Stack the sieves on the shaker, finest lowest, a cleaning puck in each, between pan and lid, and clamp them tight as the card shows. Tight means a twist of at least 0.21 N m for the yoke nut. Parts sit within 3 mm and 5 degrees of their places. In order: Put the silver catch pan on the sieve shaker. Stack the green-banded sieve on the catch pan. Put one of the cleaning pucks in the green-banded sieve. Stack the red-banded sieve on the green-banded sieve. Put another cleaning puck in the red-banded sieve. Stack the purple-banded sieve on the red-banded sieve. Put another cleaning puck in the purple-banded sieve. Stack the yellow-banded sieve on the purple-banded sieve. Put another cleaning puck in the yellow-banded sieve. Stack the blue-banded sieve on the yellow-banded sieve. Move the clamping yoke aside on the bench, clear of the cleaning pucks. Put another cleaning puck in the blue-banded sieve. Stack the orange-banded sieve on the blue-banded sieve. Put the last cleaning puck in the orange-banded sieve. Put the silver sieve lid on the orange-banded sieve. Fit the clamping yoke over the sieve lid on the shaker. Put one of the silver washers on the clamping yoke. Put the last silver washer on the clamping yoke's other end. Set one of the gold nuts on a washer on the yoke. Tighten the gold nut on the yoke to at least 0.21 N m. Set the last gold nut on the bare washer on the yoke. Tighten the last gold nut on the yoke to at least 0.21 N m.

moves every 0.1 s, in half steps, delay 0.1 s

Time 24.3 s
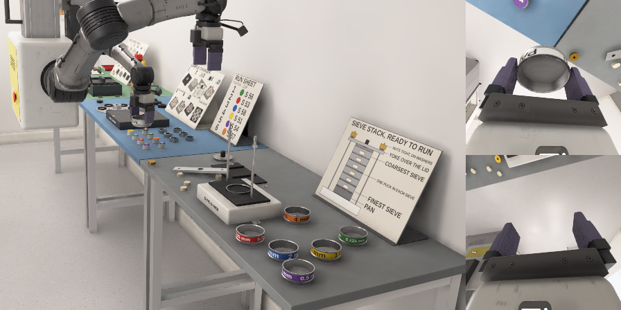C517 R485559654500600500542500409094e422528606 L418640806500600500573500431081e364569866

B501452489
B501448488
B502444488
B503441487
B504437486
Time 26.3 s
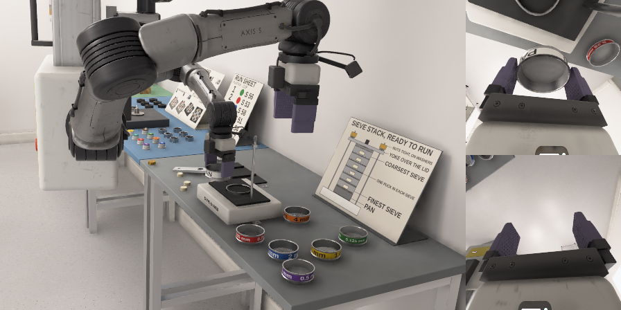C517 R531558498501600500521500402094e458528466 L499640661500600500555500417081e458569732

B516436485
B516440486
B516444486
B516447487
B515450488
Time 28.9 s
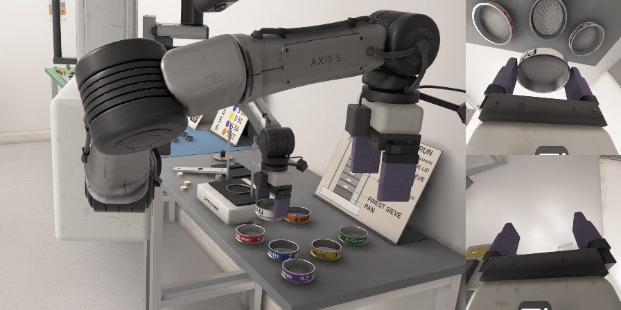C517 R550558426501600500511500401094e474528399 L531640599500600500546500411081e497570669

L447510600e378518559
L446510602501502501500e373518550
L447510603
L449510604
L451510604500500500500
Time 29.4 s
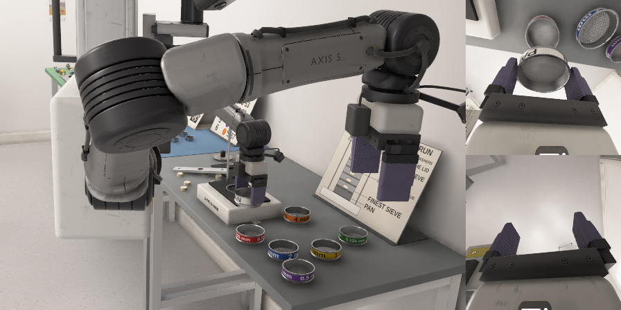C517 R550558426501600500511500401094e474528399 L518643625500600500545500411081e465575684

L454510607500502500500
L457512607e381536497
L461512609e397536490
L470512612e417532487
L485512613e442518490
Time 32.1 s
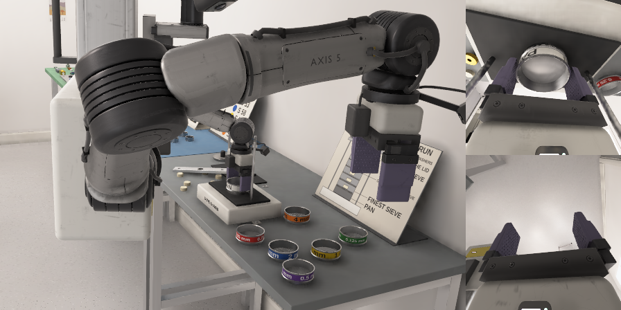C517 R550559426501600500511500401094e474528399 L513657685500600500544500410082e437584685

hold
hold
L500490500
L500476500
L501466501
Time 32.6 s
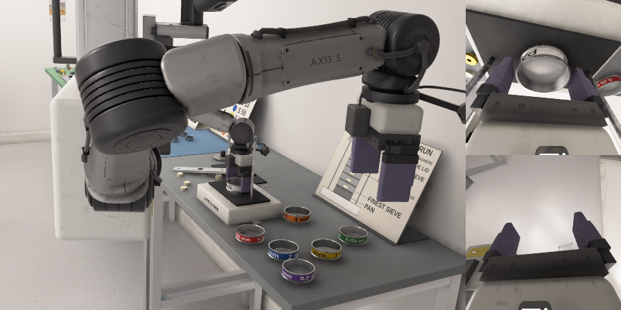C517 R550559426501600500511500401094e474528399 L513657684500600500544500410094e436584685

L504464501
L520466506500502500500
L541470513500508500500
L566474521500514500500
L586480530500516500500
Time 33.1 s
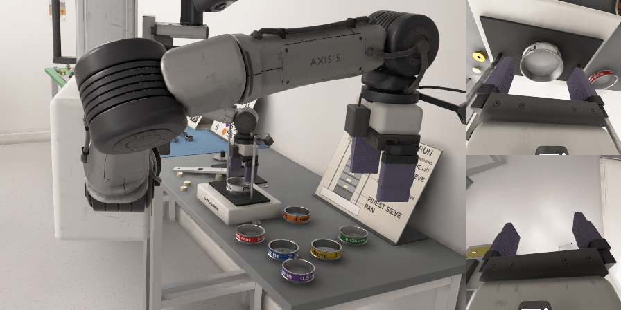C517 R550559426500600500511500401094e474528399 L517648686500600500542500409094e438583686

L600486524500516500500
L607492512501516499500
L608500495501512499500
L606506476501508499500e609482474
L602510458e605490469
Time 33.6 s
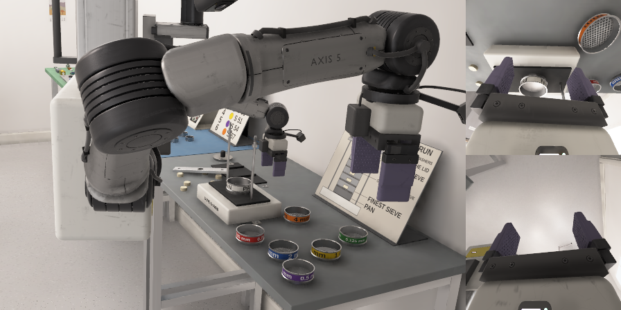C517 R550559426500600500511500401094e474528399 L543645690500600500529500404094e464577684

L595512445e598496465
L585518432500498500500
L578522425500496500500
L574522421500494500500
L570522417500492500500
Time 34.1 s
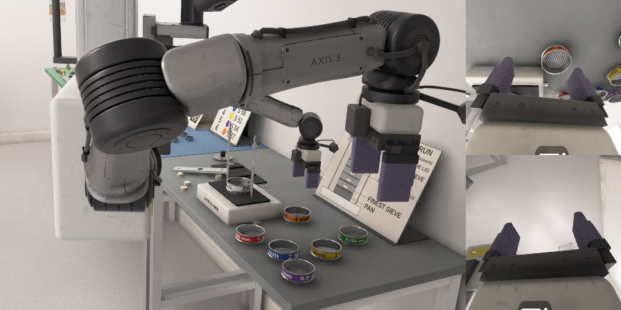C517 R550559426500600500511500401094e474528399 L567649675500600500529500404094e490577674

L565522413500490500500e571506449
L563522410501490499500
L561522411501490499500
L560522410499490499500
L558522411499490499500
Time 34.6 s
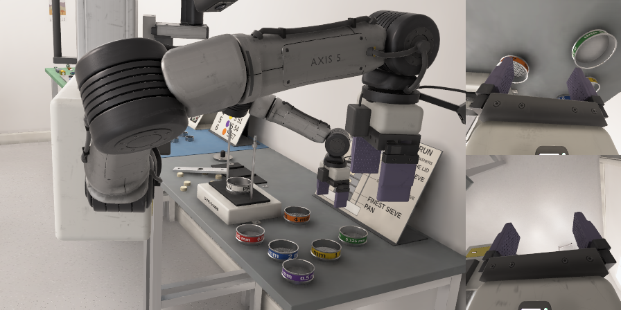C517 R550558426500600500511500401094e474528399 L584655652500600501537501407094e509580661

L556522417500490500500e558516431
L546518429500492500500
L531512449500494500500
L517508472500496500500
L507504490
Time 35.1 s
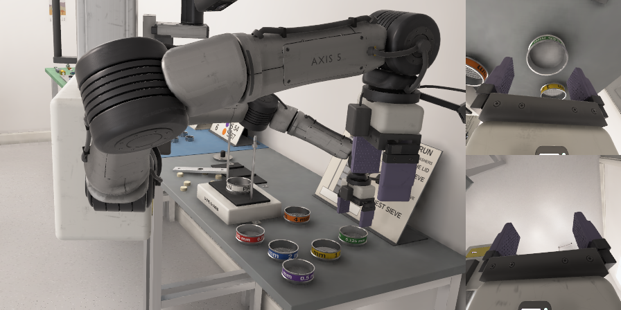C517 R550558426501600500511500401094e474528399 L597660632500600500544500410094e522585645

hold
hold
hold
L499512501
L496526501
L496540501
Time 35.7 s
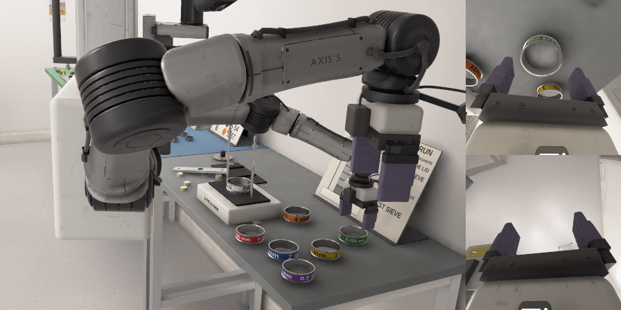C517 R550558426501600500511500401094e474528399 L598661631500600500545500411094e523586643

L497544500
L499544501
L500534500
L500518500
hold
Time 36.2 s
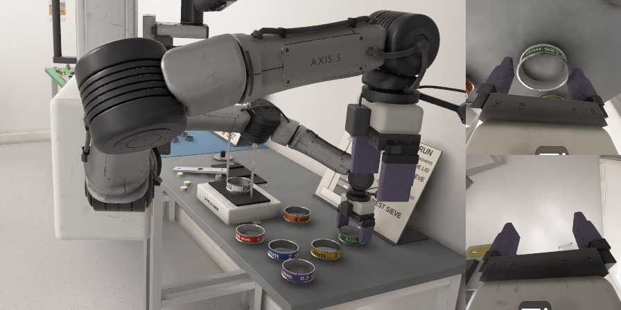C517 R550558426501600500511500401094e474528399 L597672631500600500545500411094e523592641

hold
L499500501501500499480
hold
L500502500
hold
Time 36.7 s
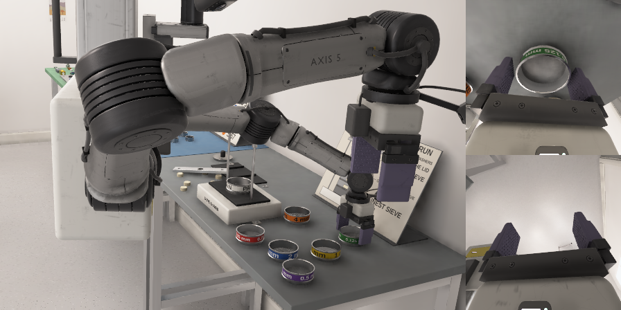C517 R550559426500600500511500401094e474528399 L597672631500600501545500411094e523593641

hold
hold
hold
hold
hold
L500500500500500500490
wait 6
L500486500
L497470503
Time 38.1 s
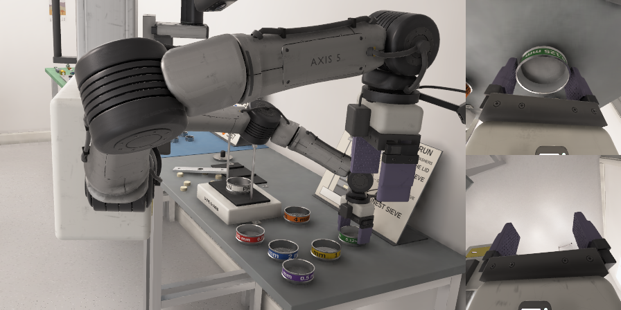C517 R550559426501600500511500401094e474528399 L597672631500600501545500411081e523593641

L490458518500502500500e489466525
L480454537500504500500e477462540
L464456561499506501500e462462555
L452458579499506501500
L443464590500508500500
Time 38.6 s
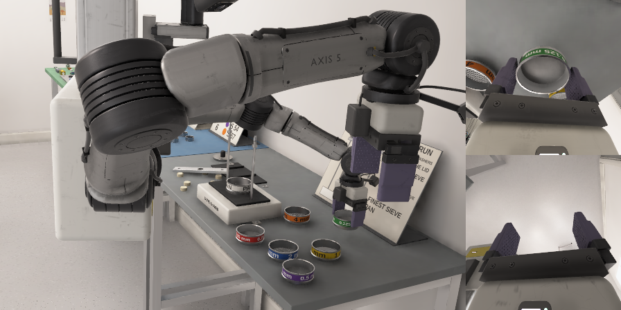C517 R550558426501600500511500401094e474528399 L592662640500600500542500409081e518585650

L440466593500508500500
L437470590500508500500
L437470590500508500500e432476553
L435474590499508501500
L433474589499506501500
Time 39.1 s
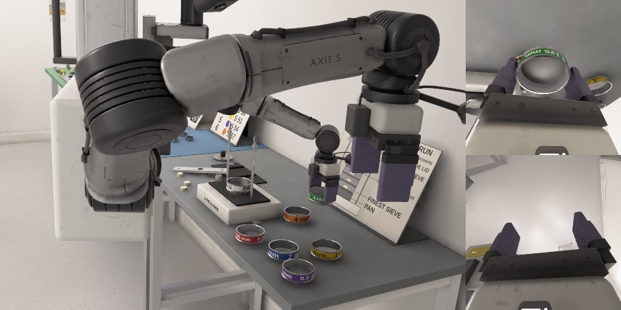C517 R550558426501600500511500401094e474528399 L576653664501600500535500406081e501579667

L429474585501506501500
L423474579
L416476572500502500500
L408478560
L399480543500498500500e397494532
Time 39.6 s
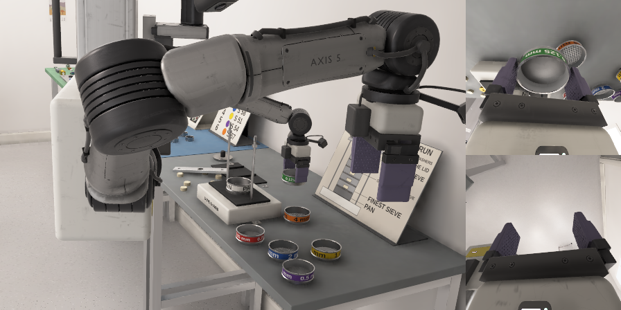C517 R550558426501600500511500401094e474528399 L555647685501600500531500405081e480577679

L392484528500494500500
L390490511499490501500
L388496495500488503500
L397500481501486501500
L408504473500486500500
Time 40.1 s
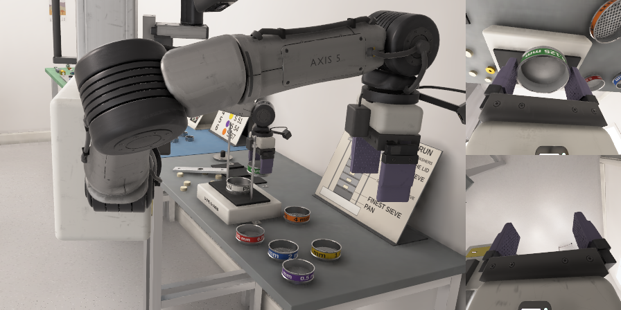C517 R550559426501600500511500401094e474528399 L527644690500600501538500408081e450579686

L431506473499490501500
L453506479499494501500
L479502490
L494500497500498500500
hold
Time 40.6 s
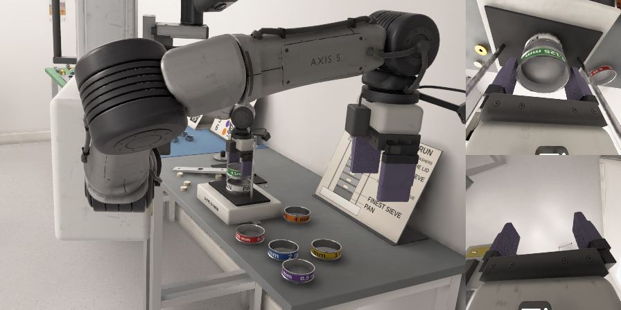C517 R550558426501600500511500401094e474528399 L513645685500600500544500410081e433584685

hold
L500510500
L500522500
L500524500
L500522500
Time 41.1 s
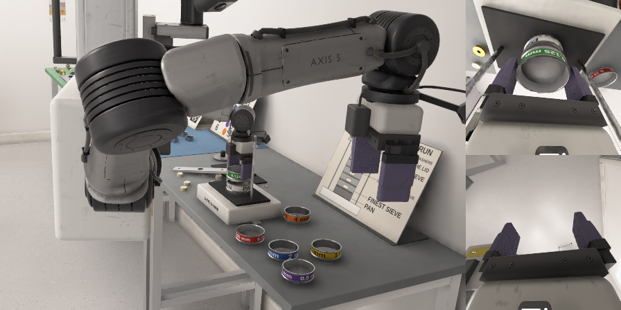C517 R550559426500600500511500401094e474528399 L514648685500600500545500410081e434584685

L500518500
L500516500
hold
hold
L500502500
hold
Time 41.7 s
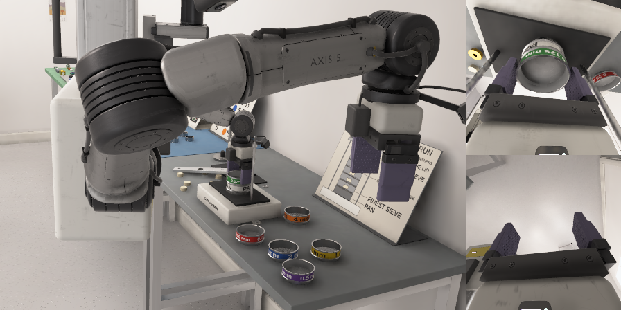C517 R550559426500600500511500401094e474528399 L514652684500600500545500410081e435583685

L500502500499500501514
hold
hold
hold
hold
hold
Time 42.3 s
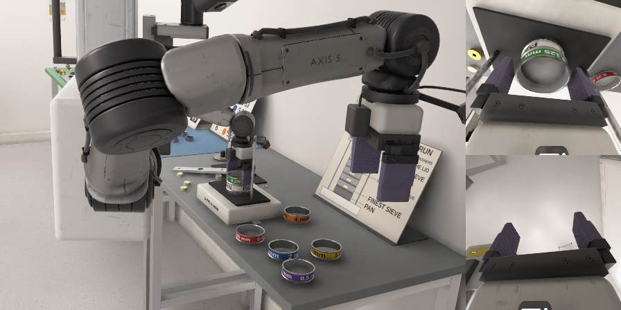C517 R550559426500600500511500401094e474528399 L514652684500600500545500410094e435583685

L500498500
L500484500
L500468500
L497464500
L489468497500500500460e479508496
L469474489500502500460e459520493
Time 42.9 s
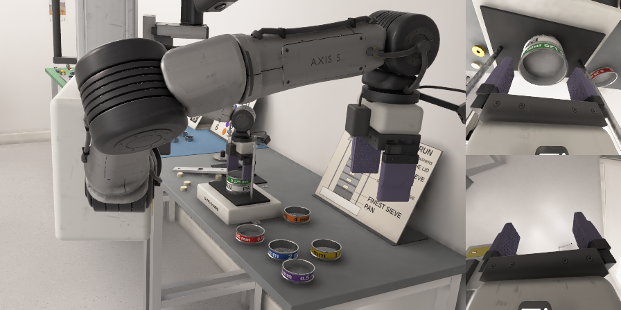C517 R550558426501600500511500401094e474528399 L514647685500600500545500410094e434583685

L448482484500504500460e441524488
L428492487500506500500
L417502498500506500500
L415512525500504500460
L421520556500502500466e429522471
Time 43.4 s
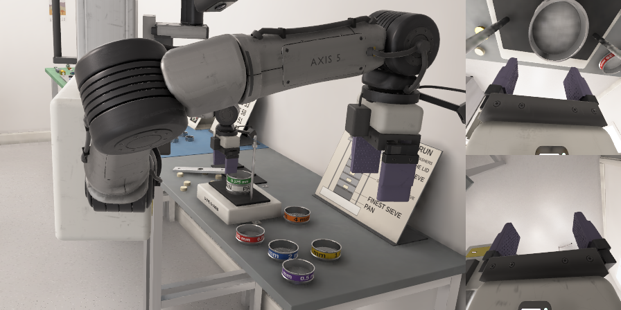C517 R550558426501600500511500401094e474528399 L499643682500600500541500409076e417589681

L437528582e455514480
L456532595e483508491
L478536603e510500504
L498538606500498500500e534498514
L514540605501496501500
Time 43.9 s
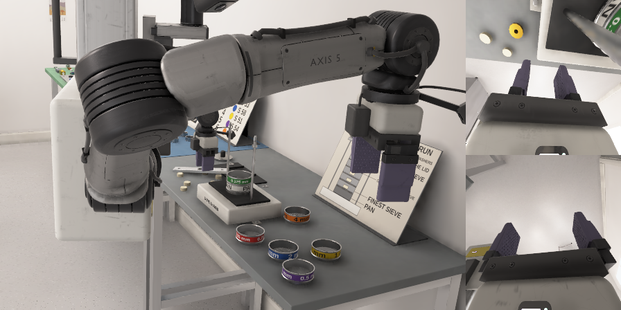C517 R550559426501600500511500401094e474528399 L484650703500600500540499409042e408592677

L524542603501496501500
L529542595500496500500
L531540585501496499500e593466526
L528532565503496500500e585468517
L522524543e565480512
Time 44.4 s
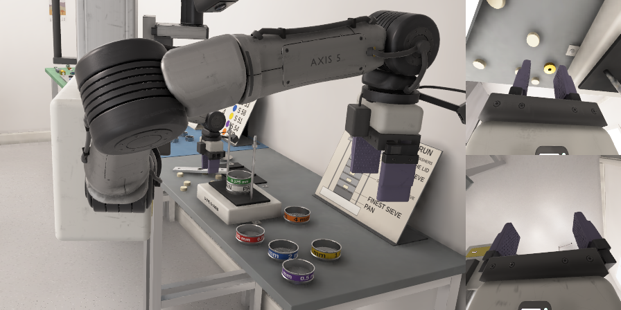C517 R550559426500600500511500401094e474528399 L489661728500600499543499410042e427587684

L513512521e535492504
Le510498501
L501500501501500499500
hold
L501502499e507488501
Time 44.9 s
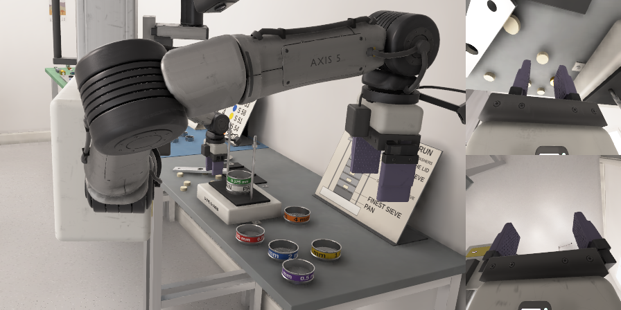C517 R550559426500600500511500401094e474528399 L492664734500600500544500410042e436584685

L500512500
L497524500
L497538500
L497542500500500500477
L499540501
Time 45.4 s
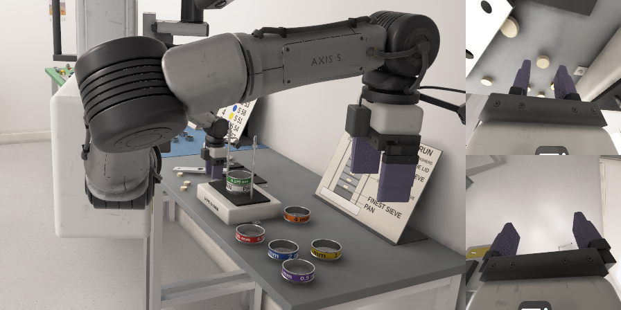C517 R550559426500600500511500401094e474528398 L492669734500600500544500410042e439583686

L500530500
L500518500
hold
hold
hold
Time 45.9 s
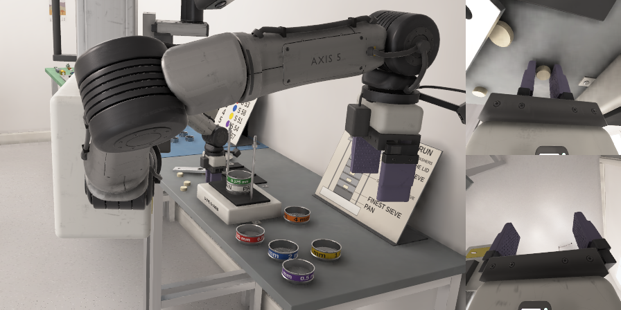C517 R550558426500600500511500401094e474527399 L492676734500600500544500410024e444584686

L500500500500500500494
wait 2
L500484500
L499466496
L493448479
L486440458e418492494
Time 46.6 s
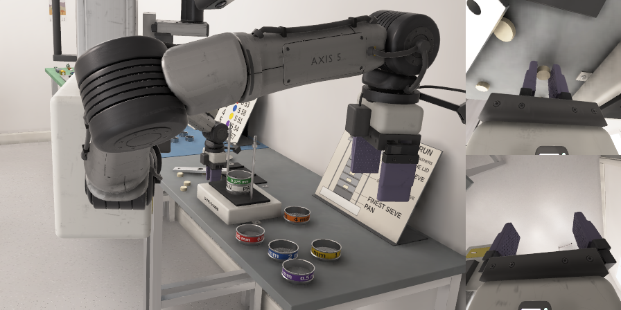C517 R550558426501600500511500401094e474527398 L492671733500600500544500410023e441583686

L478440432e402490487
L472444412
L472448401
L479452397
L492454392
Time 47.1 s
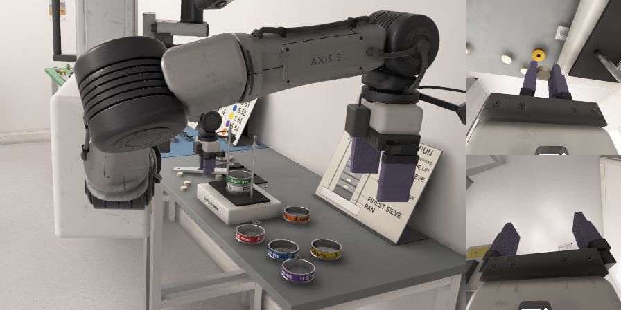C517 R550559426501600500511500401094e474528398 L486656713500600501544501410023e418581682

L505456391e459500484
L520458393
L536460400
L557464418
L575470440
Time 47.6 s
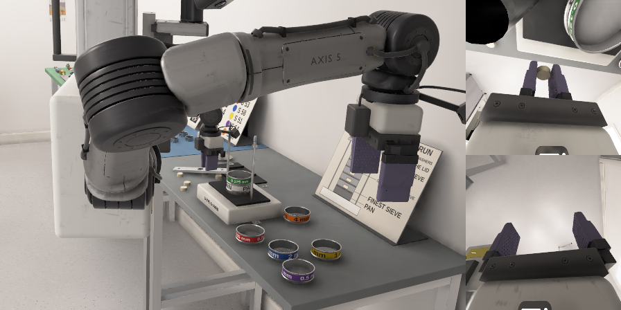C517 R550559426500600500511500401094e474527398 L490644687500600501544501410023e410580679

L588484475
L590496503
L576506517
L558516516
L532528510
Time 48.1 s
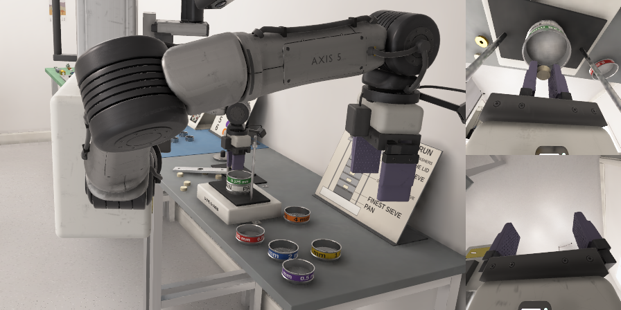C517 R550558426501600500511500401094e474527399 L511642684500600500544500410023e429580685

L511538503
L501542501
L499540501
L500524500
hold
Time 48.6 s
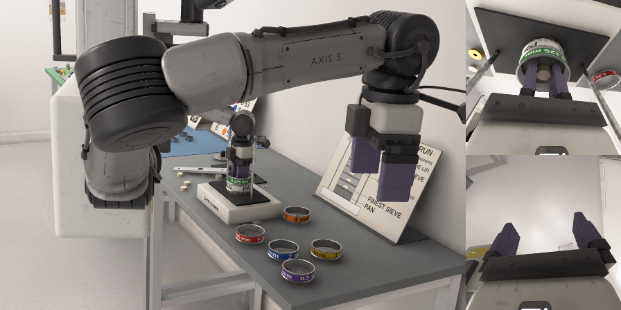C517 R550559426500600500511500401094e474527398 L514652685500600500544500410023e436580685

hold
L500500500500500500515
L500500500500500500508
hold
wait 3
L500498500
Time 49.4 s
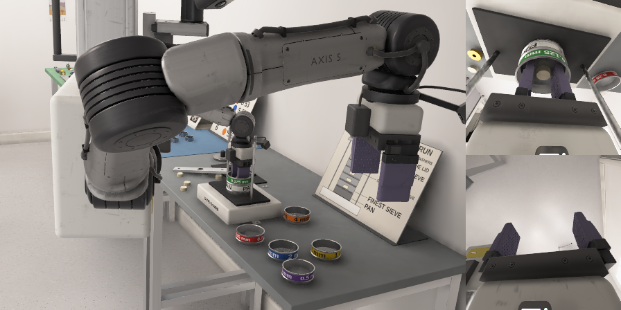C517 R550559426501600500511500401094e474527398 L514652684500600500544500410031e436580685

L500486500
L499472499
L499466499
L494466497500498500540
L479470484500498500540
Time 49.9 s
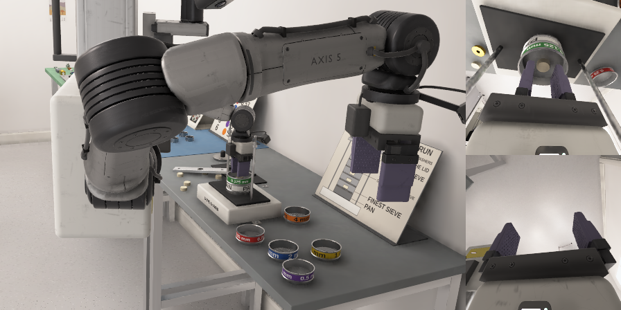C517 R550559426501600500511500401094e474527398 L514646684500600500544500410031e435580685

L463476472500496500540e459502493
L454488456500496500540e452506488
L454496445500496500540
L469504424500496500540
L488514408500498500536
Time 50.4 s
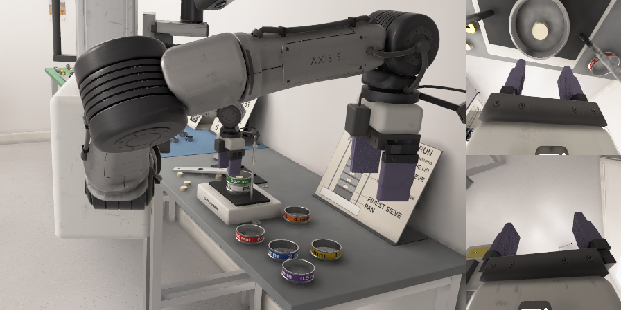C517 R550558426501600500511500401094e474527399 L504642674501600500548500412062e425580684

L507520400
L523526401499500501500
L536532405
L543538410499502501500
L547540411500504500500
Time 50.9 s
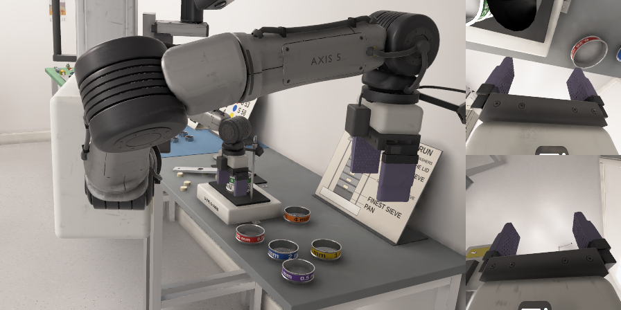C517 R550559426500600500511500401094e474527399 L508649648500600501548501412094e436581685

L550540414499504499500e613514495
L548540421e613510486
L547536431500502500500e602512483
L536526448500504500500
L521518465
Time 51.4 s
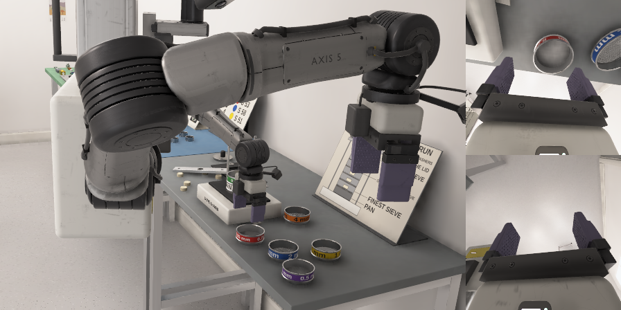C517 R550559426500600500511500401094e474527399 L520659628500600501545501411094e465584683

L509508483
hold
L501500501
hold
L500502500
L499512501
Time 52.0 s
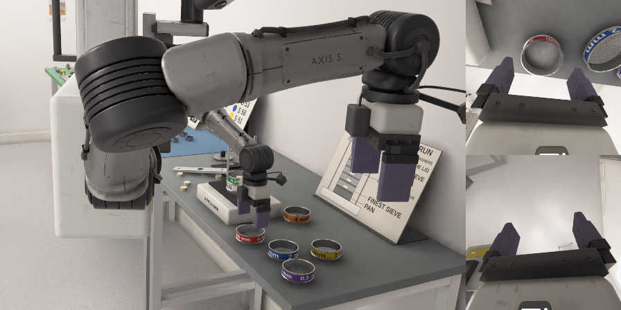C517 R550559426501600500511500401094e474528399 L522661625500600500545500411094e471586682

L497526503
L497538503
L497546500
L500542500
L500532500
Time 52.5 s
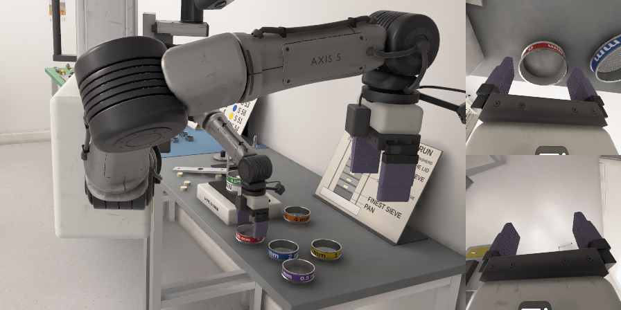C517 R550559426501600500511500401094e474528399 L522670625500600500545500411094e473589681

L500516500
L500506500
hold
L500500500500500500480
L500500500
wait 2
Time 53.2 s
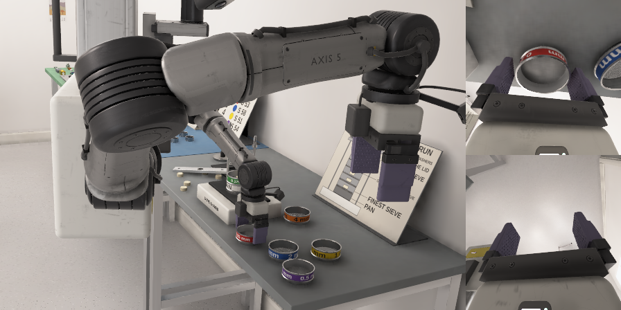C517 R550558426501600500511500401094e474528399 L522673625500600500545500411094e474590680

hold
hold
hold
hold
hold
L500500500500500500490
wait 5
L500484500
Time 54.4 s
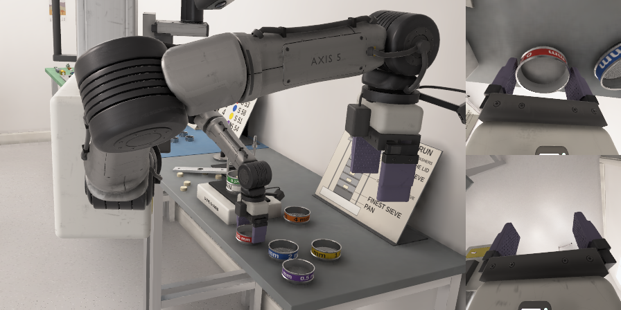C517 R550559426501600500511500401094e474528399 L522673625500600500545500411081e474590680

L499466501
L490444516
L479432532500502500500
L467428552
L459432569500502500500
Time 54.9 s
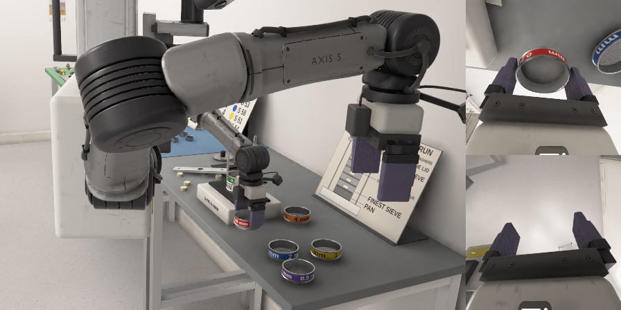C517 R550558426501600500511500401094e474528399 L519660629501600500544500410081e467586683

L453438578500502500500
L452442582
L454446585501502501500
L459452589
L466458593500502500500e411498487
